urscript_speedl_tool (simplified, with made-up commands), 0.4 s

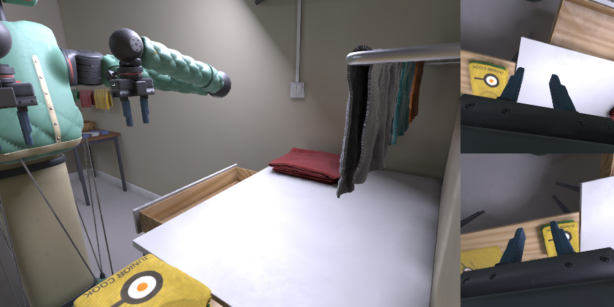R -468 113 531, 0 100 0, 62 0 79, 43. L -282 114 766, 0 100 1, 62 -1 78, 44. Base. Camera 1285, -1 29 96, 100 4 0

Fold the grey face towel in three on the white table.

right: speedl(in_tool([0.001, -0.003, 0.000, 0.00, 0.00, 0.00]), a=5)
right: rq_move(155)
left: speedl(in_tool([0.001, -0.003, -0.001, 0.00, 0.00, 0.00]), a=5)
left: rq_move(153)
set_base([0.009, 0.224, 0.109])
